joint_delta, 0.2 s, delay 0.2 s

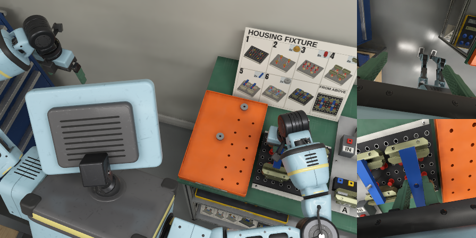R joints 124 71 -82 102 95 -102 29, 474 -423 135, 0 1 -100, -4 100 1, 24. L joints 8 135 51 99 135 -101 41, 414 292 362, 0 0 -100, 0 -100 0, 110. Torso joints 383. Base. Camera -37 -343 1294, 40 22 -89, 35 -93 -8

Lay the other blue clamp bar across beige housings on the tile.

R478506495493482523484476 L500500500501500500500500 B500500500
